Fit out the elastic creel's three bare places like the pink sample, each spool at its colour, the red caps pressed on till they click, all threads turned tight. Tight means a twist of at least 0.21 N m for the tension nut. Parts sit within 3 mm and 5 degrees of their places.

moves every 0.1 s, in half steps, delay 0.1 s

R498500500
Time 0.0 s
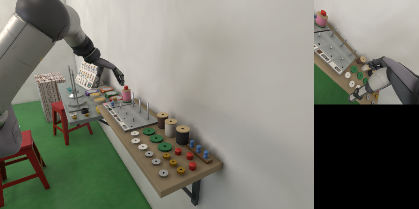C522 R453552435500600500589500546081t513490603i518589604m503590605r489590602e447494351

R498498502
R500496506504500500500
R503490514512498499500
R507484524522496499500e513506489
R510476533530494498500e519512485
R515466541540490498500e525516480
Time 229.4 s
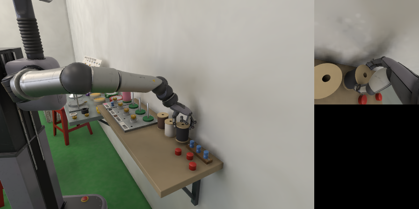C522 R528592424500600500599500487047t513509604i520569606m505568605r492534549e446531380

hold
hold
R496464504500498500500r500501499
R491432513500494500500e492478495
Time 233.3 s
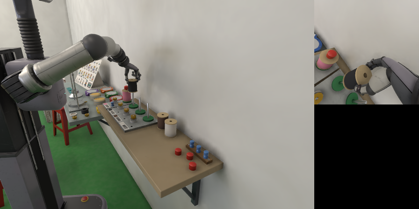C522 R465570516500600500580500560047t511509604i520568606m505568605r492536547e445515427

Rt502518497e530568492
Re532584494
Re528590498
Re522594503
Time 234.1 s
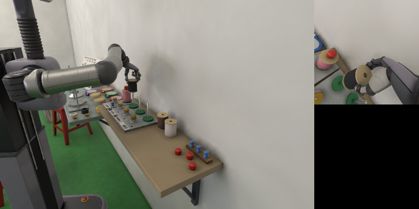C522 R465570516500600500580500560047t511509604i520568606m505568605r492536547e452540427

hold
hold
R498500498502500500500
R498502498504500500500
R498506498t502518498
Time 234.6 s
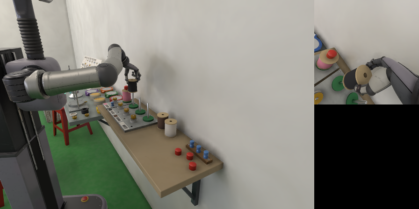C522 R465570516500600500580500560047t511509604i520568606m505568605r492536547e452541427

R498514500
R498528500
R498548500e504532496
R500574500
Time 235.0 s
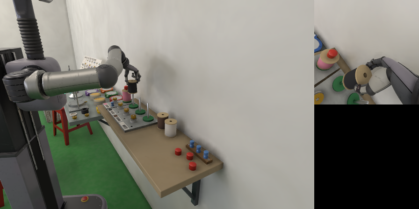C522 R465573516500600501580499560047t512509604i520568606m505568605r492536547e453543426

R498594500
R498596500
R498582500e500540492
R498554500e498532498
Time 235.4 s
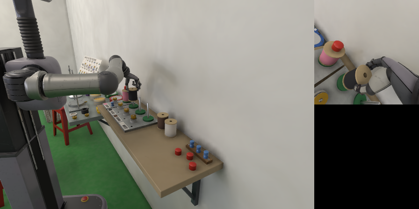C522 R465587516500600501580499560047t512509604i520568606m505568605r492536547e453550425

R498530500
hold
hold
hold
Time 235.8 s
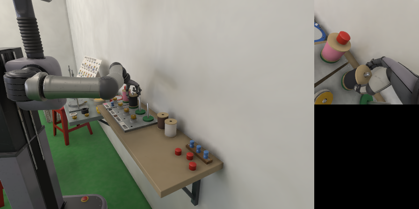C522 R465593516500600501580499560047t512509604i520568606m505568605r492536547e453553425

Rt501514499i499494499m500493499
R500498500t500505500i500498500m500497500
Rt500499500i500501500m500501500
R500496500t500498500i500502500m500502500
Rt500497500i500503500m500503500
R498492500t500496500i500504500m500504500
R500476498t500491500i500510500m500510500r500499504
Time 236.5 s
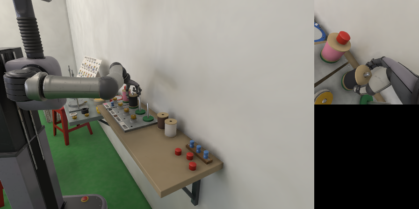C522 R465593516500600501580499560053t512506604i520571605m505571605r492536547e453552425

R505456490500504498500t500493500i500508500r500497505
R527444456500512498500r500498506
R551444417500522500500r500499505e510478437
R577458383500532500500r500500504e510484405
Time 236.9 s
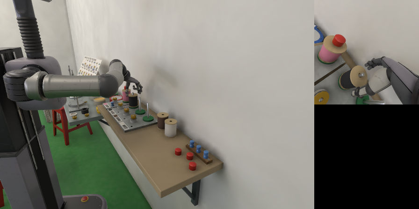C522 R467588514501600501581499559068t512499605i520579606m505580605r492534551e453549424

R590476362500540502500t501500500e506494395
R597488354498546500500
R601492353498550500500
R603494353498550500500
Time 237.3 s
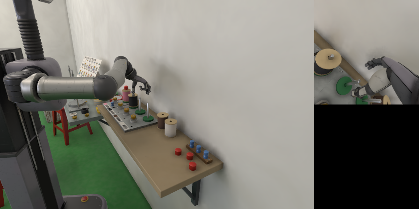C522 R480582494500600501591499541069t513498604i520580606m505580605r492534555e455547408

R605498355498550500500
R603510359498546500500
R596526370498540500500
R574548401498530500500
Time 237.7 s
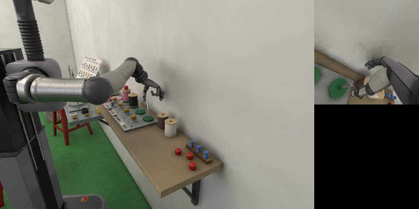C522 R500583468500600501599500512069t513498604i520580606m505580605r492534555e452545392

R546560437500520500500
R522550471500512500500e496548492
R507532490
hold
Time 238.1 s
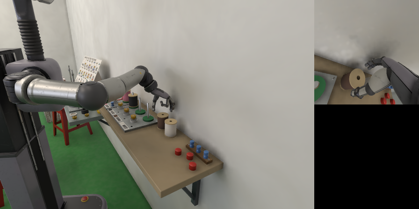C522 R508590458500600501600500501069t513498604i520580606m505580605r492534555e451548388

hold
hold
hold
hold
hold
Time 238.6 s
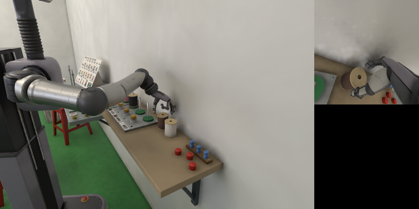C522 R508592457500600500600500500069t513498604i520580606m505580605r492534555e451552388

hold
R496498504
hold
hold
R498498502
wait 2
R498518502t500508500i500492500m500492500
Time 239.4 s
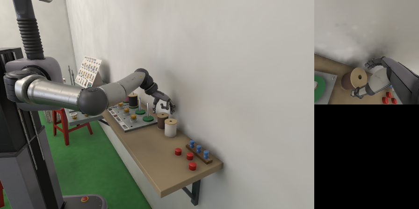C522 R508592457500600500600500500069t513498604i520580606m505580605r492534555e451552389

R498536502t500512500i500489500m500488500
R498540502t500512500i500489500m500488500
R498526502t500503500i500499500m500496500
R498512502t500504500i500501500
